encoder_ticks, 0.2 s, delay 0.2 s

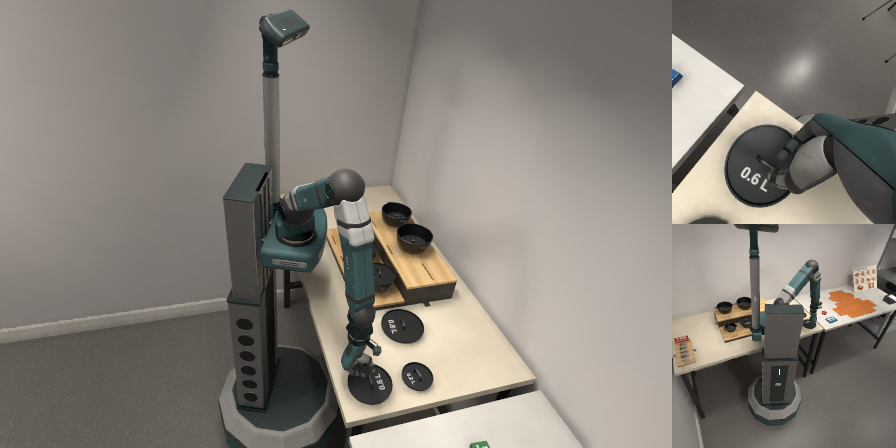R joints 53 44 119 15 113, 342 -331 70, 60 13 -79, -76 -21 -61, 8, tips 16 31 124, 15 63 125, 6 44 74. Torso joints 753. Base. Camera 256 -1121 1151, -5 82 -57, 99 11 7
2649,2552,3406,2214,3335,8,16,31,124,15,63,125,6,44,74,753,0,0,2048

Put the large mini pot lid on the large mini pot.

2635,2611,3374,2184,3337,7,16,31,124,15,63,125,6,44,74,753,0,0,2048
